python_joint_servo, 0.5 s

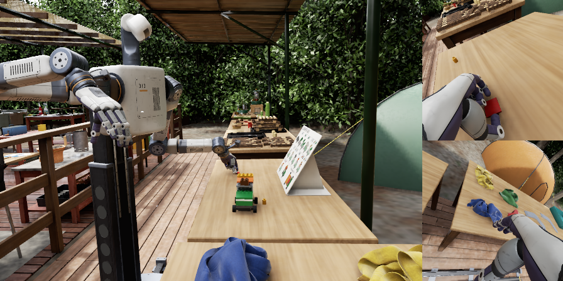R joints 82 115 -71 131 -92 61 -160, 359 -450 357, 0 0 -100, 100 0 0, 96, tips 15 -12 123, 21 106 124, 4 106 125, -13 107 122, -28 104 102. L joints -32 14 37 110 -7 -66 93, 240 599 5, 34 10 -93, 29 -96 0, 23, tips 16 -21 106, 16 -74 107, 6 -44 74, -10 -40 66, -21 -39 59. Torso joints 729. Base. Camera 967 -1036 468, -47 87 -15, 88 47 -4
right.servo_j([1.430, 2.008, -1.246, 2.290, -1.601, 1.064, -2.797])
right.gripper.move(0.096)
right.move_thumb(0.015, -0.012, 0.123)
right.move_index(0.021, 0.106, 0.124)
right.move_middle(0.004, 0.106, 0.125)
right.move_ring(-0.013, 0.107, 0.122)
right.move_little(-0.028, 0.104, 0.102)
left.servo_j([-0.552, 0.237, 0.644, 1.912, -0.123, -1.157, 1.630])
left.gripper.move(0.023)
left.move_thumb(0.016, -0.021, 0.106)
left.move_index(0.016, -0.074, 0.107)
left.move_middle(0.006, -0.044, 0.074)
left.move_ring(-0.010, -0.040, 0.066)
left.move_little(-0.021, -0.039, 0.059)
torso.move(0.729)
base.move(0.000, 0.000, 0.000)

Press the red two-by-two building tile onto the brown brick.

left.servo_j([-0.553, 0.240, 0.634, 1.895, -0.128, -1.142, 1.644])
left.gripper.move(0.022)
left.move_thumb(0.016, -0.022, 0.106)
left.move_index(0.016, -0.071, 0.108)
left.move_middle(0.006, -0.043, 0.074)
left.move_little(-0.021, -0.039, 0.060)
